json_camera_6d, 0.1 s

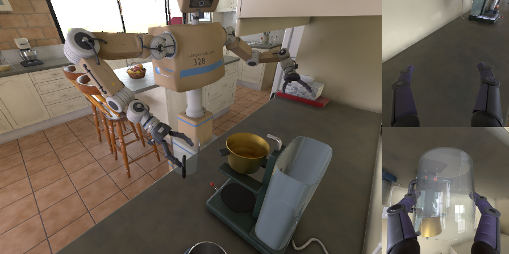R -21 97 666, 75 65 9, 36 -51 78, 102, tips 0 -60 147, 0 59 147. L 621 -211 1035, -3 86 -51, -100 2 10, 126, tips 0 75 146, 0 -74 147. Camera 562, -3 -84 -54
{"right": {"position": [-0.021, 0.097, 0.666], "rotation": [-0.557, 0.554, 0.619, 0.356, -0.514, 0.780], "gripper": 0.102, "thumb": [0.000, -0.060, 0.147], "index": [0.000, 0.059, 0.147]}, "left": {"position": [0.621, -0.211, 1.035], "rotation": [-0.091, -0.508, -0.856, -0.995, 0.018, 0.095], "gripper": 0.126, "thumb": [0.000, 0.075, 0.146], "index": [0.000, -0.074, 0.147]}}

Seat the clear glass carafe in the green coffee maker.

{"right": {"position": [-0.008, 0.097, 0.663], "rotation": [-0.513, 0.514, 0.687, 0.498, -0.474, 0.726], "gripper": 0.086, "thumb": [0.000, -0.035, 0.147], "index": [0.000, 0.016, 0.143]}, "left": {"position": [0.621, -0.211, 1.035], "rotation": [-0.092, -0.509, -0.856, -0.995, 0.019, 0.096], "gripper": 0.126, "thumb": [0.000, 0.075, 0.146], "index": [0.000, -0.074, 0.147]}}
